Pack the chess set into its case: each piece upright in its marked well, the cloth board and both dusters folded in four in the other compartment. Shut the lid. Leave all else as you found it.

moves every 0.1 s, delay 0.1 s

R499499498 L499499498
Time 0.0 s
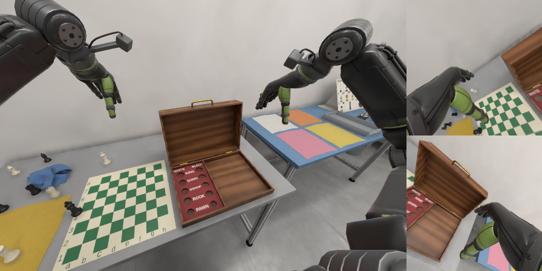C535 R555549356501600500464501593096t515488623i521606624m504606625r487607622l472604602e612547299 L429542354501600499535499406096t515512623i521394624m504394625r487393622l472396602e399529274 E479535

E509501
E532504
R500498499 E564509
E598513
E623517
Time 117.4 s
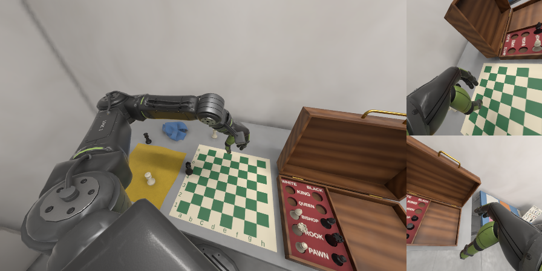C543 R635546249500600499560501580096t515488623i521606624m504606625r487607622l472604602e617545171 L524594340500600500413500451036t515478624i524428626m506428625r490460566l478461560e427556342 E537543

L455500525500493500500
L454501525500492500500
L455501524500492500500
L454501524500492501500
L454500524500492501500
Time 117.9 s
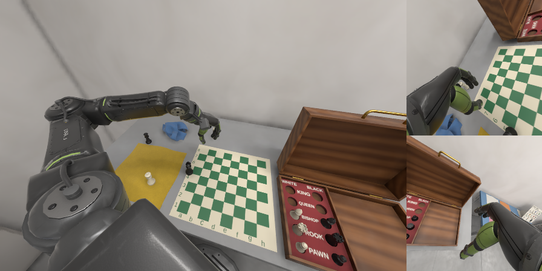C543 R636546249500600499560501580096t515488623i521606624m504606625r487607622l472604602e618545172 L499595353500600500421500439036t515478624i524428626m506428625r490460566l478461560e404554327 E537543

L455500524500492500500
L455500525500492500500
L455500525500492500500
L454501525500491500500
L455502522500492500500e484498477
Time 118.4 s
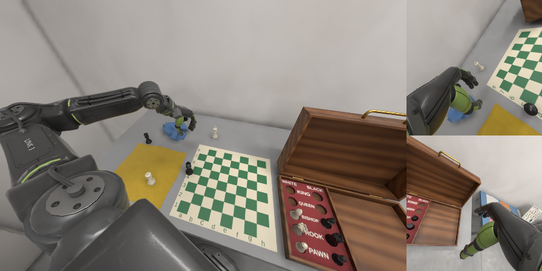C543 R636546249500600499560501580096t515488623i521606624m504606625r487607622l472604602e618545172 L475596367501600500431500427036t515478624i524428626m506428625r490460566l478461560e391550312 E537543

L456503518500493501500
L456504515500493501500
L456506513500493500500
L456506512500493500500
L457506511500493500500
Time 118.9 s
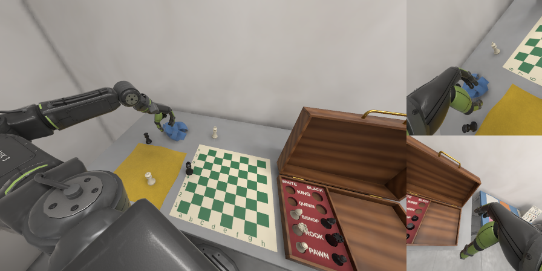C543 R636546249500600499560501580096t515488623i521606624m504606625r487607622l472604602e618545172 L452598375500600500441500419036t515478624i524428626m506428625r490460566l478461560e385548301 E537543

L456507511500493500500
L457506512500493501500e495500487
L457506512500493501500e496502489
L457506512500493500500e496502489
L465511509500494500500
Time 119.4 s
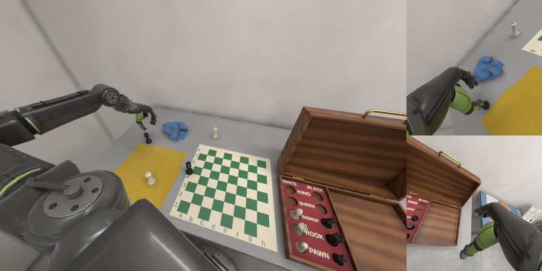C543 R636546249500600499560501580096t515488623i521606624m504606625r487607622l472604602e618545172 L428602381500600500452500412036t515478624i524428626m506428625r490460566l478461560e383548293 E537543

L482518505
L495522502
L500518501
L501511500
L501505499
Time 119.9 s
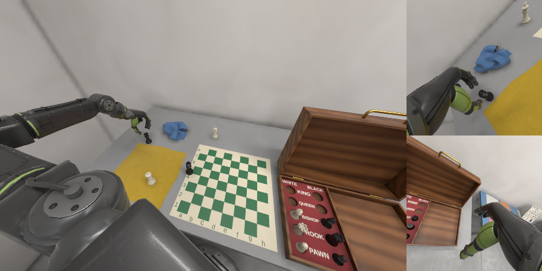C543 R636546249500600499560501580096t515488623i521606624m504606625r487607622l472604602e618545172 L423611383500600500455500411036t515478624i524428626m506428625r490460566l478461560e383548294 E537543

hold
hold
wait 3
L502499501
hold
hold
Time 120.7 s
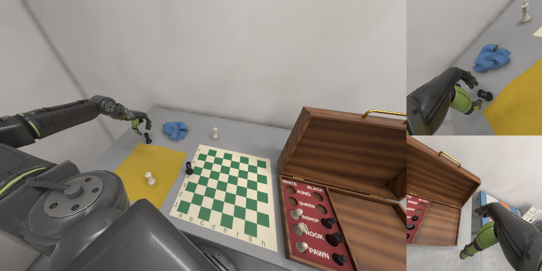C543 R636546249500600499560501580096t515488623i521606624m504606625r487607622l472604602e618545172 L423611383500600500455500411036t515478624i524428626m506428625r490460566l478461560e383548294 E537543

hold
L501502500
L501504500
L501507500
L502510499
L502511499
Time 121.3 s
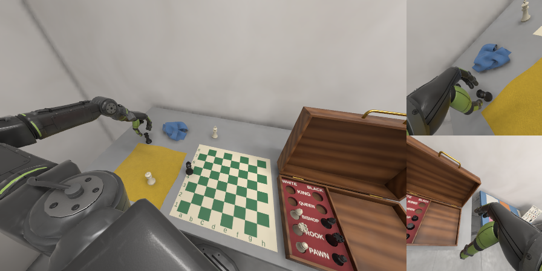C543 R636546249500600499560501580096t515488623i521606624m504606625r487607622l472604602e618545172 L424614383500600500455500411036t515478624i524428626m506428625r490460566l478461560e383548295 E537543

L501510500
L500509500
L500506500
hold
hold
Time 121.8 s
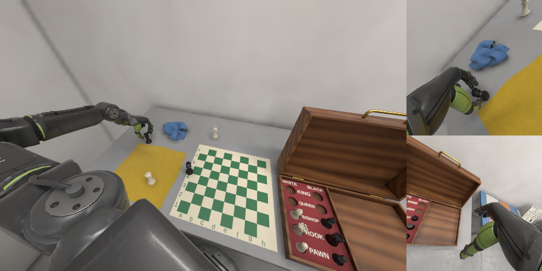C543 R636546249500600499560501580096t515488623i521606624m504606625r487607622l472604602e618545172 L424619383500600500455500411036t515478624i524428626m506428625r490460566l478461560e384548296 E537543

hold
Lt500495500i500506500m500505500
L501500500
Li500506500m500505500
Lt500496500i500506500m500506500
Li500506500m500505500
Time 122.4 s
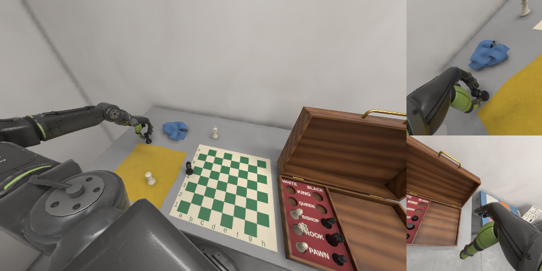C543 R636546249500600499560501580096t515488623i521606624m504606625r487607622l472604602e618545172 L424619383500600500455500411023t515473624i524435626m506434626r490460566l478461560e384548296 E537543

Lt500496500i500506500m500506500
Lt500496500i500506500m500506500
Lt500496500i500506500m500506500
Lt500496500i500506499m500506499
Lt500501500i500501499m500506499
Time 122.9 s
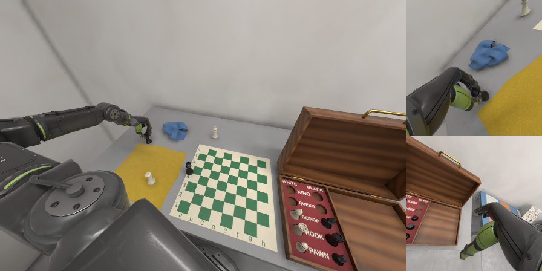C543 R636546249500600499560501580096t515488623i521606624m504606625r487607622l472604602e618545172 L424619383500600500455500411010t515469625i524444626m506443626r490460566l478461560e384548296 E537543

Lt500498499i499503499m500501499
Lt501492498i499504499m500501499r500500499l501500499
Lt501488497i499505499m500502498r500500497l501500497
Lm500504498
Lt501491498i499505498r500500497l501500497
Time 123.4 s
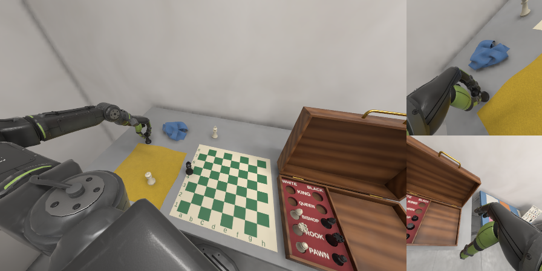C543 R636546249500600499560501580096t515488623i521606624m504606625r487607622l472604602e618545172 L424619383500600500455500411009t515468624i524444626m507444625r490460563l479461557e384548296 E537543

Lr500500497
Lm499505498l500500498
Lr500500497l500500498
hold
L500496500r499499497l500499498
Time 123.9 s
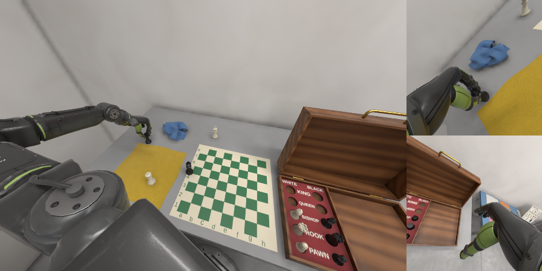C543 R636546249500600499560501580096t515488623i521606624m504606625r487607622l472604602e618545172 L424619383500600500455500411008t515468624i524445625m506444625r491460559l479461554e384548296 E537543

L500490499
L500482499
L501476500r500499499l500499499
L502472500e498502495
L502471500
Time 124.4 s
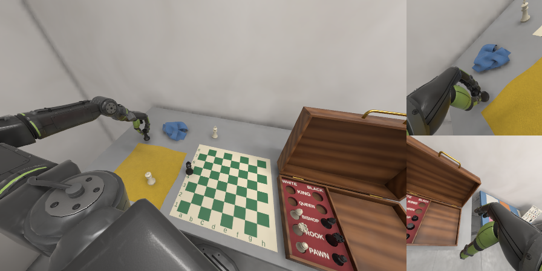C543 R636546249500600499560501580096t515488623i521606624m504606625r487607622l472604602e618545172 L424610383500600500455500411008t515468624i524445625m506444625r490459557l478459552e383548294 E537543

L511471498500503500500r500499499l500499499
L529474494500507500500
L542474491500511500500
L545475490500512500500
L545479488500511500500
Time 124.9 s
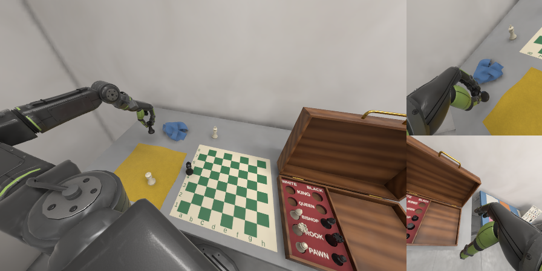C543 R636546249500600499560501580096t515488623i521606624m504606625r487607622l472604602e618545172 L439596379500600500443500418008t515468624i524445625m506444625r490458556l478458551e384548297 E537543

L546486484500509500500
L546493481500508500500
L546497479500508500500e507505516
L546499478500507500500
L546500477500507499500
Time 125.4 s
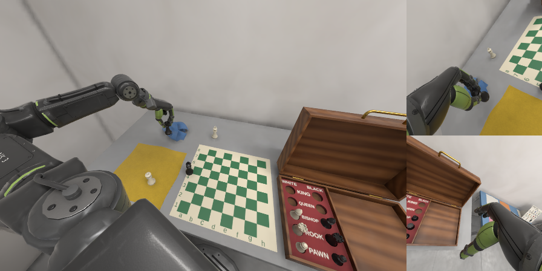C543 R636546249500600499560501580096t515488623i521606624m504606625r487607622l472604602e618545172 L463592369500600500431500428008t515468624i524445625m506444625r490458556l478458551e387549305 E537543

L546500477499507499500
L546499477499507500500
L545499477500507500500
L546499477500507500500
L546499477500507499500
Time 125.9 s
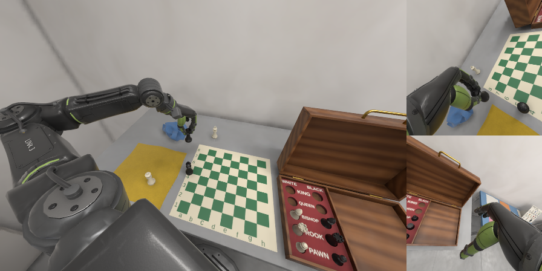C543 R636546249500600499560501580096t515488623i521606624m504606625r487607622l472604602e618545172 L488592357500600500422500437008t515468624i524445625m506444625r490458556l478458551e396551319 E537543

L546499477500507499500
L545499477500507500500e534505533
L545499476500508500500e537503531
L545499477500507500500
L545500477500507500500
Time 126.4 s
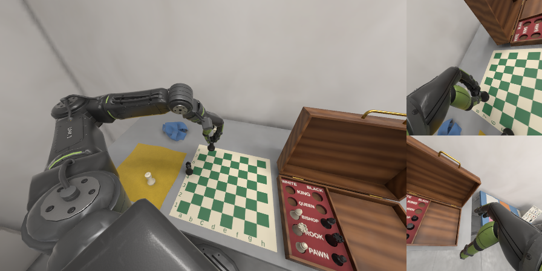C543 R635546249500600499560501580096t515488623i521606624m504606625r487607622l472604602e618545172 L512592344500600500414500448008t515468624i524445625m506444625r490458556l478458551e416554336 E537543

L545499477500507499500
L545499477500506499500
L544499476500505500500
L544500475500504500500e553500514
L544500475501503499500e555498509
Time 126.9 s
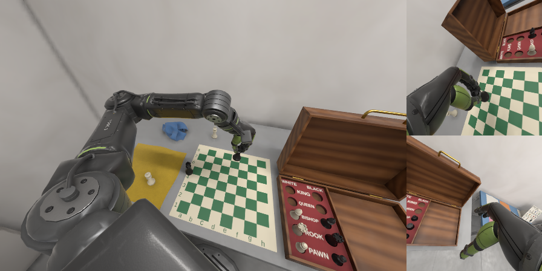C543 R635546249500600499560501580096t515488623i521606624m504606625r487607622l472604602e618545172 L537592331500600499409499458008t515468624i524445625m506444625r490458556l478458551e443556346 E537543

L543499475501502499500e555500505
L543499475500502499500e554499501
L543501475500502500500
L543499475500502499500
L542500475500502499500
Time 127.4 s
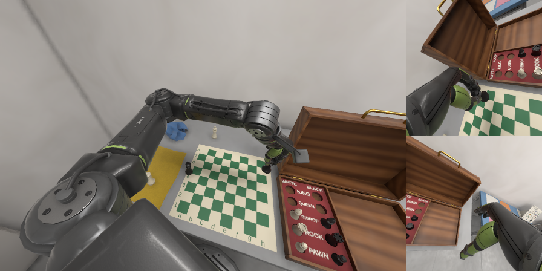C543 R635546249500600499560501580096t515488623i521606624m504606625r487607622l472604602e617545172 L561593318500600500408500461008t515468624i524445626m506444625r490458556l478458551e472556347 E537543

L542500475500502499500
L543499475500502499500
L543500475500503499500e547496480
L542501476e544495478
L539504478501501499500
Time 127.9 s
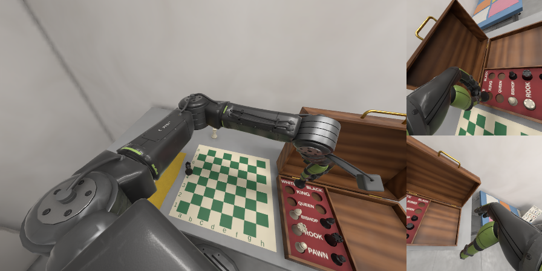C543 R635547249500600499560501580096t515488623i521606624m504606625r487607622l472604602e617545171 L584594305500600500406500465008t515468624i524445626m506444625r490458556l478458551e496556338 E537543

L534512481t502491497m500504498r500499500
L531515484500501499500
L529517485e527506478
L524518488e522502481
L514519493e513504488
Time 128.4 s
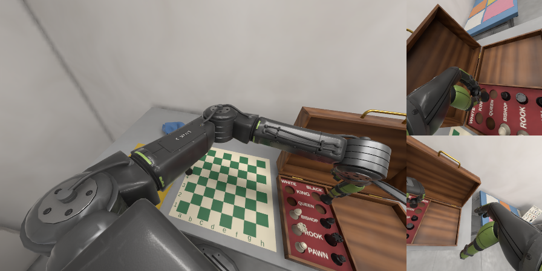C543 R635546249500600499560501580096t515488623i521606624m504606625r487607622l472604602e617545172 L601602296499600500406499466008t515467624i524444626m506444625r490457556l478458551e511557326 E537543

L505520497
L500521499
L499519500
L498515501
L498509500
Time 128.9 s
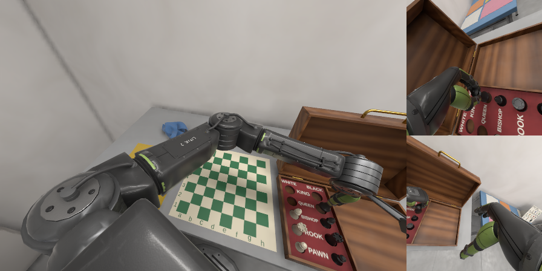C543 R635546250500600499560501580096t515488623i521606624m504606625r487607622l472604602e617545172 L603613295500600500406500466008t515467624i524444626m506444625r490457556l478458551e512563325 E537543

hold
hold
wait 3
L498498500
L497498500
hold
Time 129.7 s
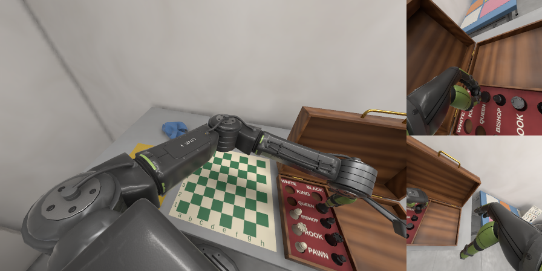C543 R635546250500600499560501580096t515488623i521606624m504606625r487607622l472604602e617545172 L603613295500600500406500466008t515467624i524444626m506444625r490457556l478458551e512563325 E537543

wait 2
L499500499
L499502499501500499500
L499504500501500498500
L499505500
L498505500500500499500
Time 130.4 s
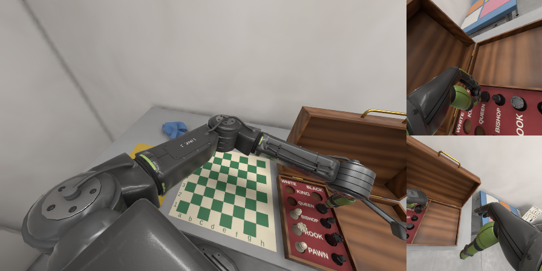C543 R635546250500600499560501580096t515488623i521606624m504606625r487607622l472604602e617545172 L603615295502600501406502466008t515467624i524444626m506444625r490457556l478458551e511565325 E537543

L498505500
L499503500
L499502500
hold
hold
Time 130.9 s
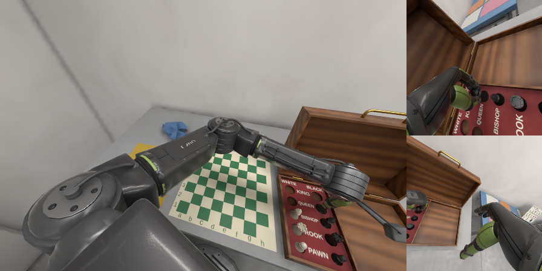C543 R635546250500600499560501580096t515488623i521606624m504606625r487607622l472604602e617545172 L603618295502600501406502466008t515467624i524444626m506444625r490457556l478458551e511566325 E537543

hold
Lt501496499i499503499m500502499
Lt499500500i500501500m500501500
Lt500502500i500498500m500498500
Lt500504500i500496500m500495500
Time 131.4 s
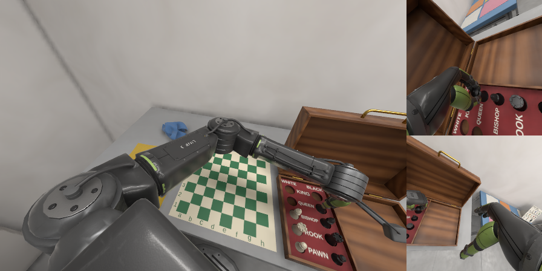C543 R635546250500600499560501580096t515488623i521606624m504606625r487607622l472604602e617545172 L603618295502600501406502466010t514469624i525444626m506444625r490457556l478458551e511566325 E537543

Lt501510500i500487500m500486500r500501502l500501501
Lt500511500i500485500m500486500r500500504l500500503
Lt500505500i499490500m500491500r500501503l500501504
Lr500503504l501503504
Lt500498500r500503504l501502505
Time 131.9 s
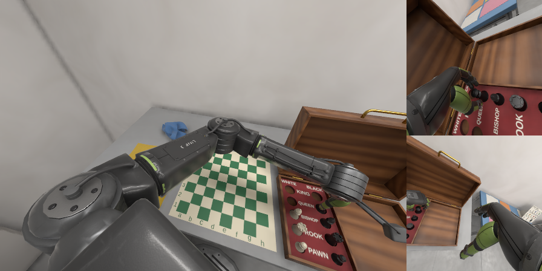C543 R635546250500600499560501580096t515488623i521606624m504606625r487607622l472604602e617545172 L603617295502600501406502466035t515478624i524429626m506429625r490459560l478460555e511566325 E537543

Lt500499500
Lr500500502
Lr500500502l500500501
hold
Lr500500502
Lr500499501
L499496500
L499490500
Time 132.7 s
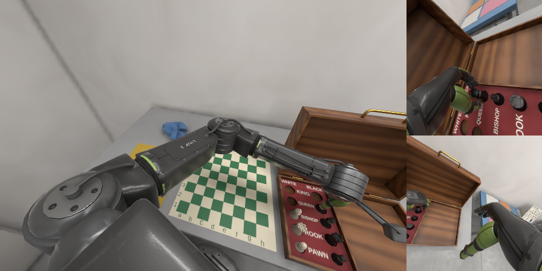C543 R635546250500600499560501580096t515488623i521606624m504606625r487607622l472604602e617545172 L603617295502600501406502466034t515478624i523429626m506429625r490460566l478461559e511566325 E537543

L499482500
L498476500e502485501
L496473501
L493471502
L484471507
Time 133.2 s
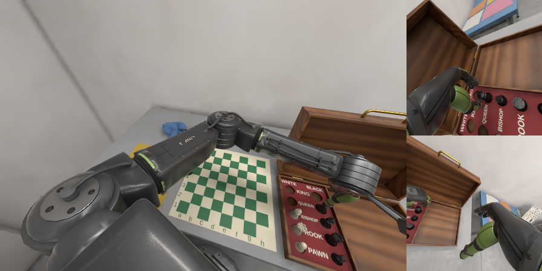C543 R635546250500600499560501580096t515488623i521606624m504606625r487607622l472604602e617545172 L602607295503600501406503466034t515478624i523429626m506429625r490460566l478461559e511559327 E537543

L471471513499500501500
L461474518499500502500
L458479520e468486523
L457485520500500502500
L455492520
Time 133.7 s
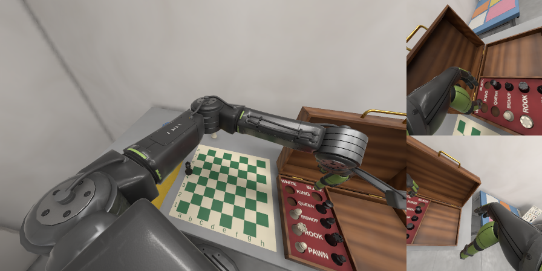C543 R635546250500600499560501580096t515488623i521606624m504606625r487607622l472604602e617545172 L585594304501600500406501466034t515478624i523429626m506429625r490460566l478461559e495553338 E537543

L453497521499501501500
L452499522
L452499521500502500500t500501500
L453499521
L453499521500501501500i500499500m500499500e449498507
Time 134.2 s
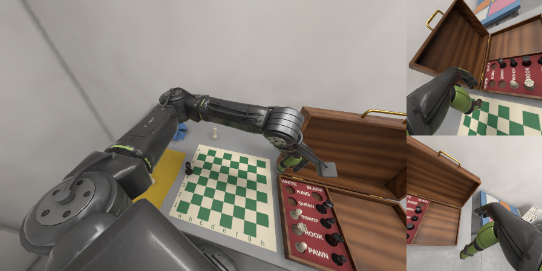C543 R635546249500600499560501580096t515488623i521606624m504606625r487607622l472604602e617545172 L561593315501600500405501468034t515478624i523429626m506429625r490460566l478461559e469555347 E537543

L453498521e445497504
L453498521500501501500e443499500
L453498521
L452499520499502501500
L452500517
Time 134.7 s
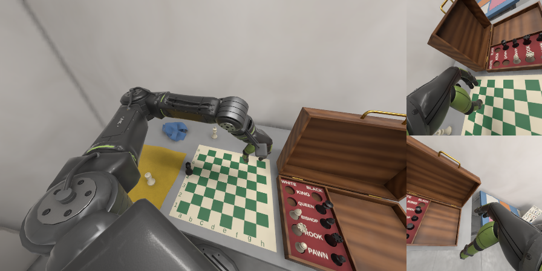C543 R635547249500600499560501580096t515488623i521606624m504606625r487607622l472604602e617545171 L537593326500600500405500469036t515478624i523428626m506428625r490460566l478461559e439555346 E537543

L451500513500501500500
L450501506500501500500
L449501502
L448501501500502500500
L448502501
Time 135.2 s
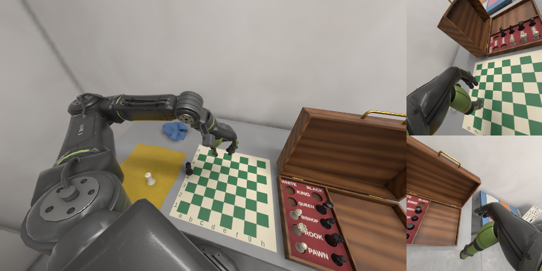C543 R635547249500600499560501580096t515488623i521606624m504606625r487607622l472604602e617545171 L510593331501600500404501471036t515478624i523428626m506428625r490460566l478461559e408554331 E537543

L449502501
L450502502499501501500e458493450
L450502502499502501500e462494446
L450503501e467497443
L451503499500501500500
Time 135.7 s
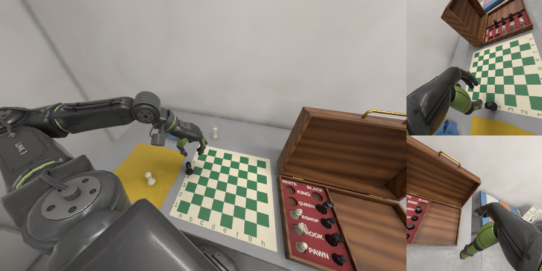C543 R636546249500600499560501580096t515488623i521606624m504606625r487607622l472604602e618545172 L483594332500600500403500474036t515478624i523428626m506428625r490460566l478461559e386550302 E537543

L453506496
L456509492500501501500
L458510489
L459511489
L458511489e498507452
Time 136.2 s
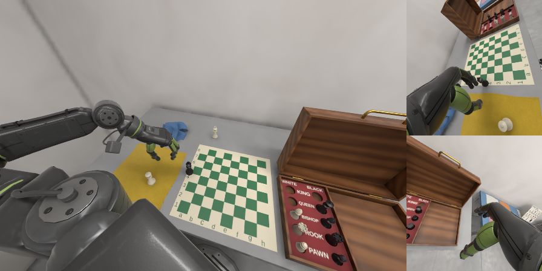C543 R636546249500600499560501580096t515488623i521606624m504606625r487607622l472604602e618545172 L459598328501600500403501475036t515478624i523428626m506428625r490460566l478461559e379549273 E537543

L458511489
L468514492
L483521496
L496522500
L500519501
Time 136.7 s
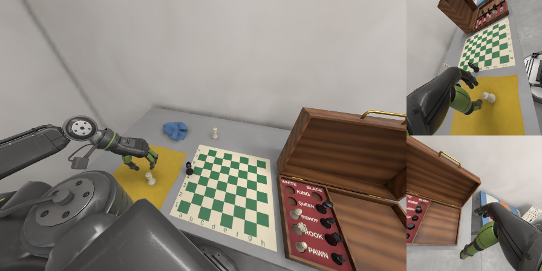C543 R636546249500600499560501580096t515488623i521606624m504606625r487607622l472604602e618545172 L443607324501600500403501475036t515478624i523428626m506428625r490460566l478461559e379552259 E537543

L500512501
hold
hold
hold
hold
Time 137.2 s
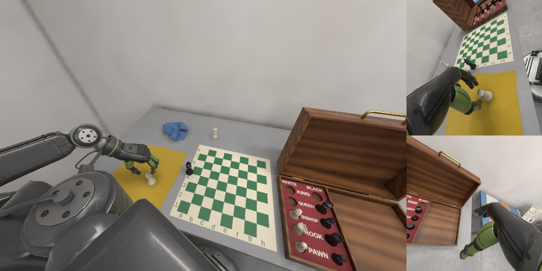C543 R636546249500600499560501580096t515488623i521606624m504606625r487607622l472604602e618545172 L443612324500600500403500475036t515478624i523428626m506428625r490460566l478461559e379552259 E537543

hold
L501500501
L502500502
L503500502
hold
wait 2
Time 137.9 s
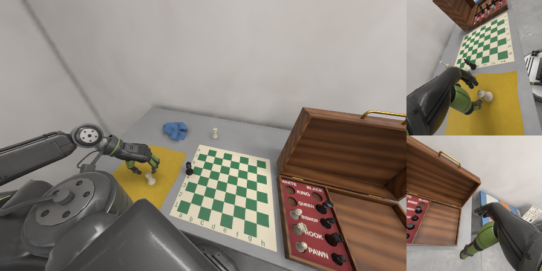C543 R636546249500600499560501580096t515488623i521606624m504606625r487607622l472604602e618545172 L444612324500600500403500475036t515478624i523428626m506428625r490460566l478461559e379552260 E537543

L500502501
L501505501
L501508501
L501511500
L501512500
L501511500e501505503
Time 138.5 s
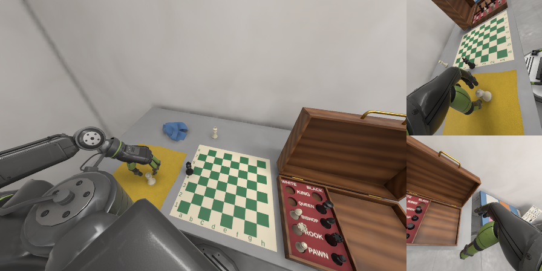C543 R636546249500600499560501580096t515488623i521606624m504606625r487607622l472604602e618545172 L444616324500600500403500475036t515478624i523428626m506428625r490460566l478461559e379552261 E537543

L500508501
L500506501
hold
hold
hold
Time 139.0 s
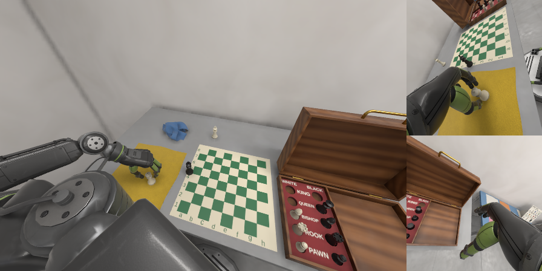C543 R636546249500600499560501580096t515488623i521606624m504606625r487607622l472604602e618545172 L444619324500600500403500475036t515478624i523428626m506428625r490460566l478461559e379553262 E537543

Lt500495500i500506500m500505500
hold
Li500507500m500505500
Lt500497501i500507500m500505500
Lt500497501i500507500m500505500
Lt500496500i500507500m500505500
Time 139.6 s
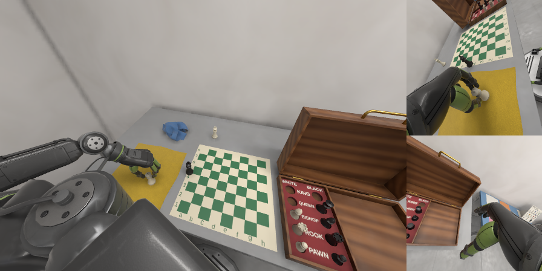C543 R636546249500600499560501580096t515488623i521606624m504606625r487607622l472604602e618545172 L444619324500600500403500475022t515473625i524437626m506435625r490460566l478461559e379553262 E537543

Lt500494500i500507500m500505500
Lt500494500i500507500m500505500
Lt500499500i500502499m500505500
Lm500506500
Lm500506500
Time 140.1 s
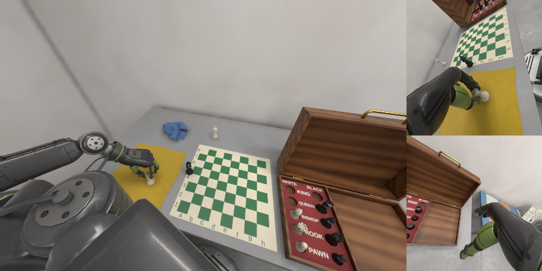C543 R636546249500600499560501580096t515488623i521606624m504606625r487607622l472604602e618545172 L444619324500600500403500475011t514469625i524444626m506443626r490460566l478461559e379553262 E537543

Lt501496499i500502499m500503499
Lt501491498i499504499m500501499
Lt500489497m500501498r500500497l501499498
Li499504499
Lt501492498i499505498m500503498r500500497l501500497
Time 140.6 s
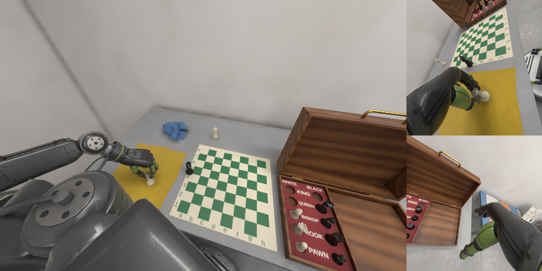C543 R636546249500600499560501580096t515488623i521606624m504606625r487607622l472604602e618545172 L444619324500600500403500475009t514467624i524444626m506444626r490460564l479460558e379553262 E537543

Lm500504498r500500497l500500498
hold
Lr500500497l500500498
L501497501t501492498m499505498r499499498l500499498
L501491501r499499498l500499498
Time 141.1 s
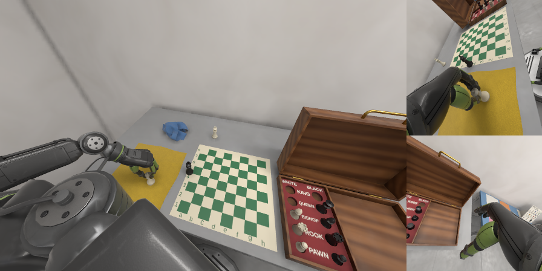C543 R636546249500600499560501580096t515488623i521606624m504606625r487607622l472604602e618545172 L444619324500600500403500475008t514467624i524444625m507444625r491460560l479460554e379553262 E537543

L500483500l500499498
L500476500r500499498
L501472501t501491498
L502471502i499505499r500499499
L511472506t502490498r500499499e499499510
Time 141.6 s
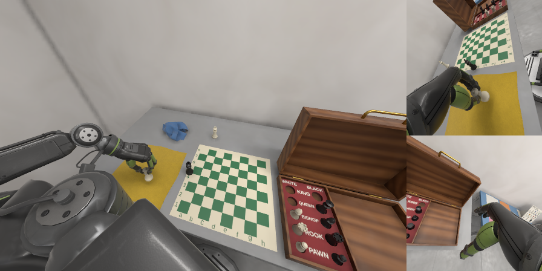C543 R636546249500600499560501580096t515488623i521606624m504606625r487607622l472604602e618545172 L444608324500600501403500475008t514467625i524444625m506445625r490458557l478459552e379551260 E537543

L527473512i498506498l500499499
L539473517r500499499
L542474519
L543478516
L546486510500499500500
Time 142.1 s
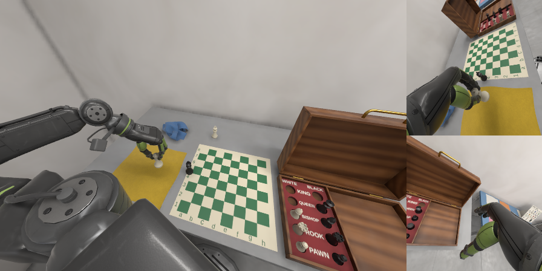C543 R636545249500600499560501580096t515488623i521606624m504606625r487607622l472604602e618545172 L461593331500600500403500475008t514467625i524444626m506445626r490457556l478458551e380548283 E537543

L549493504
L551497501500499499500
L552499500500498499500
L552499500
L552499499
